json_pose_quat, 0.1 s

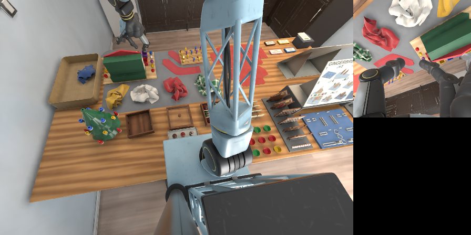R 721 300 1157, 21 -5 -98, 55 83 7, 32, tips 0 -28 176, 30 124 157, 0 26 178, -30 122 159. Base. Camera 1 194 1655, 43 -7 -90, -15 -99 0
{"arm": {"position": [0.721, 0.300, 1.157], "rotation": [0.107, 0.288, 0.952, 0.004], "gripper": 0.032, "thumb": [0.000, -0.028, 0.176], "index": [0.030, 0.124, 0.157], "middle": [0.000, 0.026, 0.178], "ring": [-0.030, 0.122, 0.159]}, "base": [0.000, 0.000, 0.000]}

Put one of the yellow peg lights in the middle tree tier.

{"arm": {"position": [0.769, 0.254, 1.137], "rotation": [0.110, 0.307, 0.945, -0.001], "index": [0.030, 0.124, 0.158], "middle": [0.000, 0.027, 0.178], "ring": [-0.030, 0.125, 0.156]}}
